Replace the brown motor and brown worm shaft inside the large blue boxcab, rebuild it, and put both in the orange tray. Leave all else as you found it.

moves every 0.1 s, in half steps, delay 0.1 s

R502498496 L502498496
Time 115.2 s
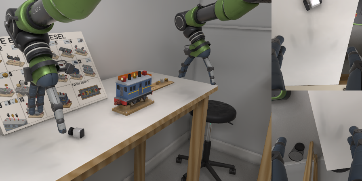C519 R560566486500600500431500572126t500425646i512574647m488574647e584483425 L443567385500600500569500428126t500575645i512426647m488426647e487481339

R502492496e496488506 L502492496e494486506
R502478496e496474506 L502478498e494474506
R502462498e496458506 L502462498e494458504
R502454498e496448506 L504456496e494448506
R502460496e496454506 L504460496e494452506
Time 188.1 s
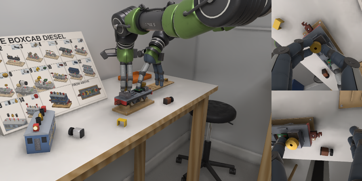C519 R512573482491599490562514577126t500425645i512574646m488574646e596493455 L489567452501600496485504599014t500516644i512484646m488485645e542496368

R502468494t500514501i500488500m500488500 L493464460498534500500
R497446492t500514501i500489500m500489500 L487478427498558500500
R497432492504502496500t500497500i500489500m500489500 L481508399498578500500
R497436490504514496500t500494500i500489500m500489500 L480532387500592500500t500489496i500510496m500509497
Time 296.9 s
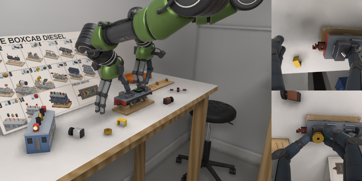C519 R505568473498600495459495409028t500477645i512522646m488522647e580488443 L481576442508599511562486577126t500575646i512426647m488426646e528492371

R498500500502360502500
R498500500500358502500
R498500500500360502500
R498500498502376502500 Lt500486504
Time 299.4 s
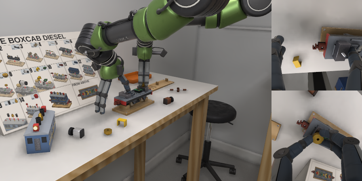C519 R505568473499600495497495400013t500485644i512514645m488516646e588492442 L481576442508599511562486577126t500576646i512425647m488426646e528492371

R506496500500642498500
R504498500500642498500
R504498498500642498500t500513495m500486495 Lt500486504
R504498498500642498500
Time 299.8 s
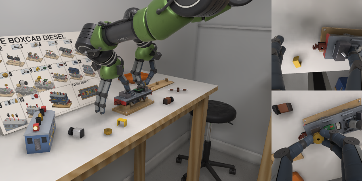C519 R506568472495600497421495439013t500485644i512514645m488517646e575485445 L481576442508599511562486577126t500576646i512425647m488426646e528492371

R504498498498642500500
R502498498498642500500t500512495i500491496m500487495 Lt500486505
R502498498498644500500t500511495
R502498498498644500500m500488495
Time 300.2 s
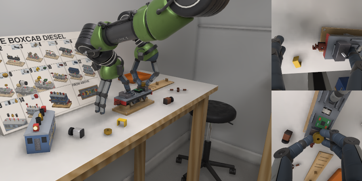C519 R506568471495600503405495531013t500485644i512515645m488516646e569480451 L481576442508599511562486577126t500575645i512425647m488426646e528492371

R502498500498644502500
R502498500496644502500t500512495m500487495
R502498500496644502500t500513494i500489496
R500498500498644502500t500515494m500486495
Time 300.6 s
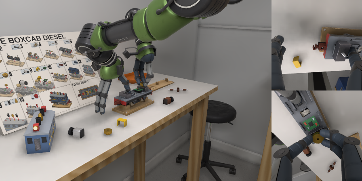C519 R505568471499600505464495593013t500484644i512515645m488516646e575483454 L481576442508599511562486577126t500576645i512425647m488426646e528492371

R500498500498644502500 Lt500485505
R500498500498644502500
R500498500498644504500t500514494m500487495
R500498502500644504500
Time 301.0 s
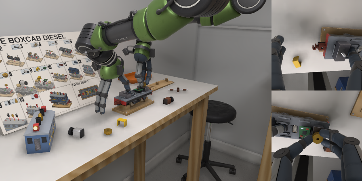C519 R505568471504600504548495587013t500484644i512514645m488515646e587491451 L481576442508599511563486577126t500575645i512426647m488426646e528492371

R498498502500644504500t500513494i500491496m500489495 Lt500485505
R500498502500634504500i500492497
R502498502500616504500i500493497
R502498500502584504500t500514494i500492497
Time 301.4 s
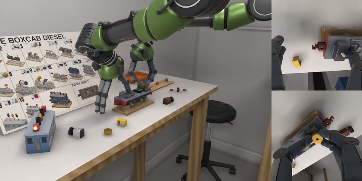C519 R505568472506600501595494530013t500483644i512513645m488515645e597495445 L481576442508599511563486577126t500575645i512426647m488426646e528492371

R502498500502548504500t500517493i500491496m500488495
Ri500490496m500487495
Rt500519492i500489496m500486494 Lt500486506
hold
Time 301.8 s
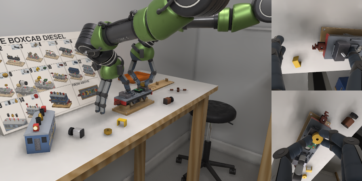C519 R505568472504600499600496492013t500483644i512513645m488515645e600497443 L481576442508599511562486577126t500575645i512426647m488426646e528492371

Rt500518492
Rt500509497i500495498m500493498 Lt500486505
R502498498500502500500t500499500i500500499m500499500
R502498498500488500500t500498500i500501500m500501500
R500498498500456500500t500498500i500503500m500503500 Lt500486504
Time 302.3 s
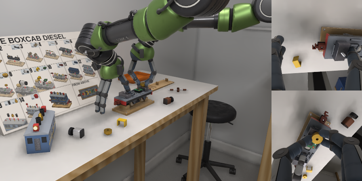C519 R505568472505600499600495492015t500482645i512514645m488515646e600497443 L481576442508599512562486577126t500575646i512426647m488426646e528492371

R498498496502420502500t500498500i500503500m500504500
R498498496500392502500i500503500 Lt500487504
R500498496500376502500 Lt500487504
R500498498500370502500
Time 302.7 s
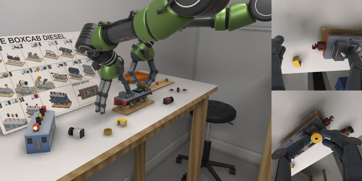C519 R505568472505600502592495540021t500479645i512517645m488519646e598496445 L481576442508599511562486577126t500575646i512425647m488426646e528492371

R502498498500368500500i500502500m500501500
R502498498500368500500i500502500m500501500 Lt500487504
R504498498498368500500t500498500i500504501m500502500
R504498498498368500500
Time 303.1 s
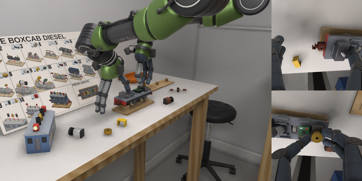C519 R505568471502600505543495590023t500479645i512518645m488520646e589492450 L481576442508599511562486577126t500575646i512426647m488426646e528492371

R504498498500368498500t500498501m500502501
R504498500500368498500i500502501
R504498500500368498500
R502498500500368498500m500501500
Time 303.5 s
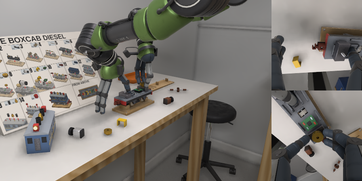C519 R506568472497600504454495589028t500477646i512521646m488522647e577485454 L481576442508599511562486577126t500575645i512426647m488426646e528492371

R502498500500368498500 Lt500488505
R502498502500368498500
R502498502500368500500
R502498502502368500500
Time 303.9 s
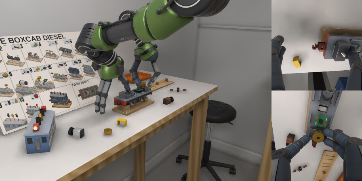C519 R506568472495600501404495527028t500477646i512522647m488523647e569479453 L481576442508599511562486577126t500576645i512425647m488426646e528492371

R502498502502368500500
R502500502502368498500
R500498502502368500500 Lt500486504
R500500502502368500500
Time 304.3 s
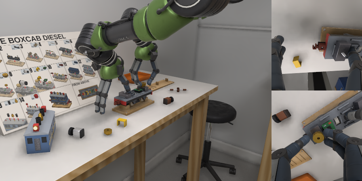C519 R506568472495600498410495458028t500477646i512522647m488523647e572483447 L481576442508599511562486577126t500576646i512425647m488426646e528492371

R500500500502378500500
R500500498502394500500
R500500498502422500500 Lt500487505
R500500498502456500500
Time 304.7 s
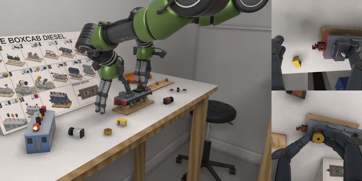C519 R505568473498600495470495405028t500477646i512522647m488523647e582490443 L481576442508599511562486577126t500575645i512426647m488426646e528492371

hold
hold
hold
Rt500505500i500496500m500496500
Ri500495500m500495500
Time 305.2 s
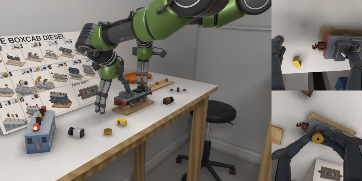C519 R505568472499600496482496402028t500477646i512522647m488523647e585491442 L481576442508599511562486577126t500575645i512426647m488426646e528492371

Rt500506500
Rt500501500i500499500m500498500
Rt500508497i500495498m500495498
Rt500513495i500490497m500490497
R500500500500506500500t500509497i500494498m500493498
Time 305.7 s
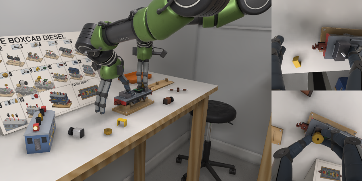C519 R505568472499600496482496402018t500482645i512517646m488518646e585491442 L481576442508599511562486577126t500575645i512426647m488426646e528492371

R500498498500530500500t500509497i500494498m500493498
R500498498500560500500t500509496i500494498m500492497
R502498498498592500500
R502498498498614500500t500510496
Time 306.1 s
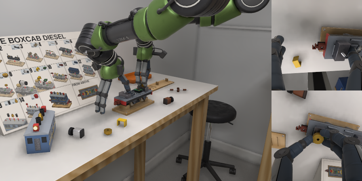C519 R506568472498600496467496406015t500484645i512515646m488517646e583490442 L481576442508599511562486577126t500575646i512426647m488426646e528492371

R502498498500626500500t500511496i500493498m500491497
R502496498500632498500t500514494i500491496m500489496
R502496498500632498500
R502498498500632498500m500488496
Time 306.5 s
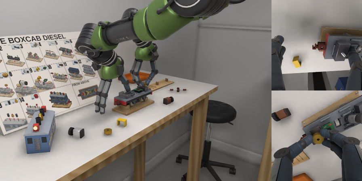C519 R506568472495600498408495462014t500485644i512515645m488517646e573483446 L481576442508599511562486577126t500575646i512425647m488426646e528492371

R502498498498632500500i500491497
R502496498498634500500
R502496498498634500500t500514494i500489496m500487495
R500496498498634500500
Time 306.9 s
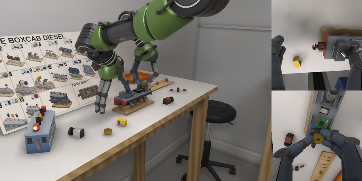C519 R505568471495600502409495541013t500485644i512515645m488517646e568479452 L481576442508599511562486577126t500575645i512425647m488426646e528492371

R500498498498634500500i500489496
R500498498498634500500
R500498500498634500500
R500496500498634502500
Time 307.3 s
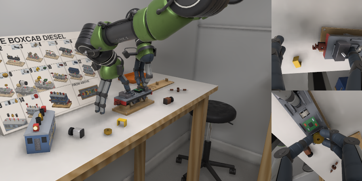C519 R505568471499600505467495594013t500485644i512515645m488517646e575483454 L481576442508599511562486577126t500575645i512426647m488426646e528492371

R500496500498634502500
R500498500498634502500
R500498500498634502500
R500498500500634502500t500513495i500490496
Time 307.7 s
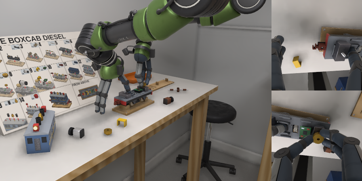C519 R504568471503600504546495589014t500485644i512515645m488517646e587491451 L481576442508599511562486577126t500575645i512425647m488426646e528492371

R500498502500634502500
R500498500500632502500i500493497
R502498500500618504500
R504498500500596504500t500512495i500496498
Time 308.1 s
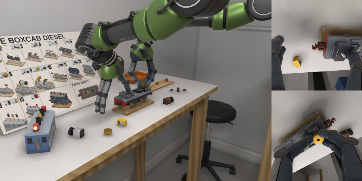C519 R504568472505600501593495537012t500485644i512512645m488518646e597495446 L481576442508599511563486577126t500575645i512425647m488426646e528492371

R504500496500562504500t500511496i500498500m500484495
Rt500510497i500501501
Rt500509497i500503502
Rt500508497i500505501m500488496
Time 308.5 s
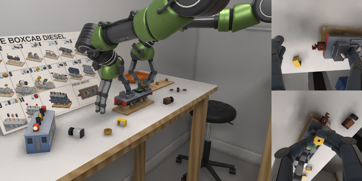C519 R505568473503600499600497493010t500486644i512508644m488520647e600497443 L481576442508599511563486577126t500575646i512426647m488426646e528492371

Rt500506498i500506502m500489497
Rt500503499i500504501m500492498 L500508496t500489502i500505500m500505500
Rt500501499i500500501m500497499 L502490500t500486500i500512499m500513500
R502504494t500499500i500497499m500501500 L504468502t500488500i500511499
Rt500498500i500499499m500503500 L506444504t500488500i500510499m500511500
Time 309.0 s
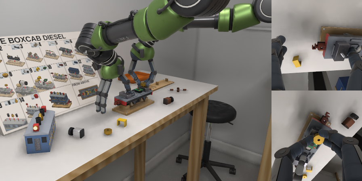C519 R505568472503600499600497493014t500485644i512512645m488520647e601497443 L481576442508599511563487577124t500572645i512431647m488431647e528492371

R502502496t500497500i500501499m500503500 L506432502496504502500t500503500i500511500m500511500
R502498494t500496500i500502499m500504500 L504434494496524504500t500506500i500512500m500512500
R502492496t500485501i500516501m500511500 L501448480497552508500i500512500m500512500
R502476496500496500500t500473501i500529501m500518500 L500472464495582516500i500512500m500512500
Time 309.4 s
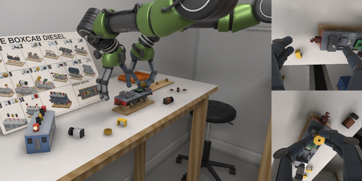C519 R505568472504600499600496492017t500484644i512513644m488523647e601497443 L482565442506599508566490575104t500567646i512445647m488446647e531494370

R504460500502488500500t500467500i500541499m500525499 L501496452493602522500i500512500m500512500
R509458509500468504500t500471500i500534500m500527499 L501514450494612528500i500512500m500512500
R517468515501448508500t500474500i500528500m500528499 L499522454496616530500i500512500m500512500
R522486523499430512500t500475500i500518501m500524500 L495528460496616530500i500512500m500512500
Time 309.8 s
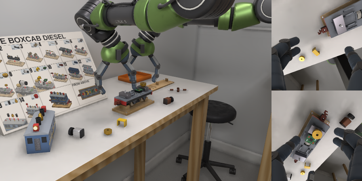C519 R505564472504600500600496497069t500456645i512543646m488542647e602497443 L481563436498600505593500536095t500569646i512457647m488458647e530493371

R524498524497422512500t500482500i500514501m500516500 L494528466498618528500i500512500m500512500
R524506526495420512500t500487500i500512501m500511500 L494528468496618524500t500498500i500501500m500501500
R522510527493420511500i500508500 L494524466493620518500t500488502i500505499m500505499
R522512525493426511500 L497518460487620511500t500497500i500504500m500504500
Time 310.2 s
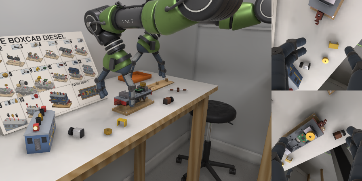C519 R509562476497600498590504544126t500427645i512570647m488571647e603497446 L479568429484598512588520457081t500569646i512471647m488471647e534494370

R520510523493434509500 L503514454482620505500t500491500
R515508515496456506500 L505512450480620499500t500491499i500504500m500504500
L505512450480620497500i500503500
L503514452482620495500t500490499
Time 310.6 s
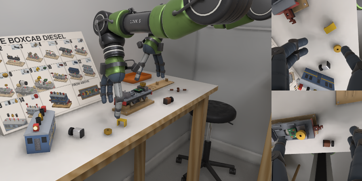C519 R512564480493599492567510574126t500424646i512574647m488574647e599495451 L478571422488598514543518411070t500561646i512474647m488474647e537495368

L501516452484620495500t500489500
L499520452488620497500t500489500
L495522454492618499500t500488500
L495522458492608501500t500488500
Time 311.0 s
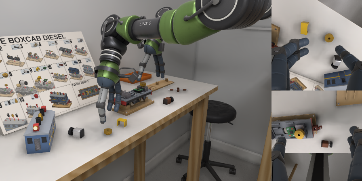C519 R512564480493599492563511577126t500424646i512574647m488574647e599495452 L478574413501600508462508408053t500547646i512476646m488476646e543498363

L498518466494590502500t500488500
L501510478496558504500t500488500
Lt500493500i500502500m500502500
Lt500487496i500511497m500511497
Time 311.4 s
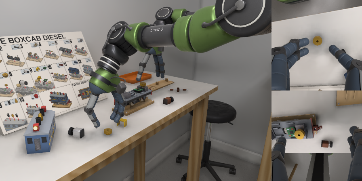C519 R512564480493599492563511577126t500424646i512574647m488574647e599495452 L478578406504600503418505443040t500533646i512476646m488476646e549500356

L502500500500500500500t500497500i500499500m500500501
Lt500492498i500504499m500504499
R502502500 L500502500t500500502i500496502m500496502
R500520500500500498500 L502520500t500500501i500500501m500499500
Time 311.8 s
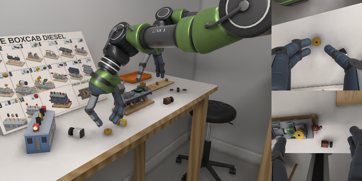C519 R512564481493599492563511577126t500424646i512574647m488574647e599495452 L478578406503600503416504446028t500525645i512480646m488480646e550500355

R500538502500498498500 L500536500t500501501i500497501m500497501
R500542500 L502540500
R500534500 L500532500
R500522500 L502518500
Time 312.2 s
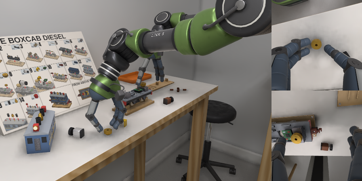C519 R512568481494599492562510577126t500424646i512574647m488574647e597494453 L477582406503600503416504445028t500524645i512479647m488478647e548499356

R502516500 L502506500500500500500
R504512500
R506512502t500501500
R506514502
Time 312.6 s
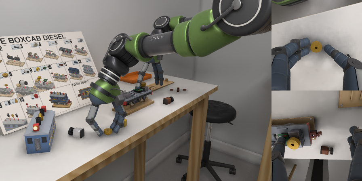C519 R512572481493599492562511578126t500423645i512574647m488574647e596493454 L477585406503600502416504445030t500524645i512477647m488478647e548499357

R506516500t500503501 L500500500
Rt500505502
hold
R504510498t500508503
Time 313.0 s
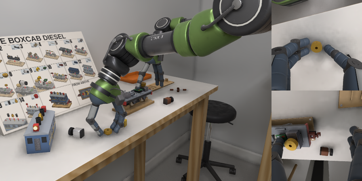C519 R512573482492599491562512577126t500420643i512574647m488574647e595493455 L478585406504600502416504445030t500524645i512477647m488477647e547499357

Rt500508504
Rt500509504
Rt500510504
Rt500511504
Rt500511505
Rt500511505 L500498500
Rt500512505
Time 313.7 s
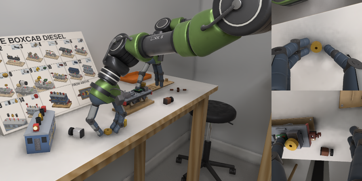C519 R512573482491599490562514577126t500422644i512574647m488574647e595493455 L477586406504600502416504445030t500524645i512477647m488477647e547499357

hold
Rt500513505
L500500500
Rt500513505
Lt500495500i500505500m500506500
Rt500514505
Li500505500
Rt500514505 Lt500499500i500501500m500501500
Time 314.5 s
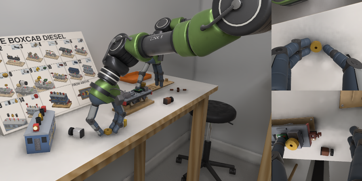C519 R512573481491599489562514577126t500423645i512574647m488574647e595493455 L477585406504600502416504445023t500521645i512480647m488481647e547499357

Rt500514505 Lt500492498i500506498m500507498
Rt500514505 Lt500497500i500502500m500501500
Lt500493498i500506498m500506498
Rt500515505 Lt500489495i500511496m500510496
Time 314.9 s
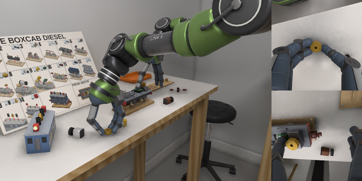C519 R512573481491599489562514577126t500424645i512574647m488574647e595493455 L477586406504600502416504445016t500517645i512483646m488484646e547499357

L502496502t500487494i500512495m500512495
L502492502t500488495i500511496m500510496
L500484500t500489496
L500478500t500488495i500512496m500511496
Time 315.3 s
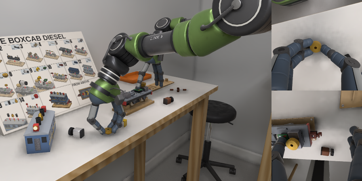C519 R512573481491599489562514577126t500424645i512574647m488574647e595493455 L477585407504600502416504445014t500516644i512484646m488486646e547499357

L500470500
L502464500
Rt500515505 L502468500
L502480500
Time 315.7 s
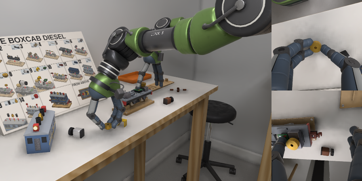C519 R512573481491599489562514577126t500425645i512574647m488574647e595493455 L477580407503600503416504445013t500516644i512484646m488486646e549499356

hold
Lm500510497
Rt500515506
hold
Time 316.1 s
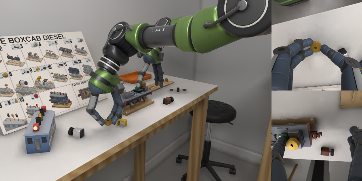C519 R512573481491599489562514577126t500425645i512574647m488574647e595493455 L477578406504600502416504445013t500516644i512484646m488486646e549499356

L503496508502484498500t500489496m500509497
L507492518504458496500
Rt500515505 L510486531506428496500t500490497i500511497
L513480541508404497500t500491497m500508497
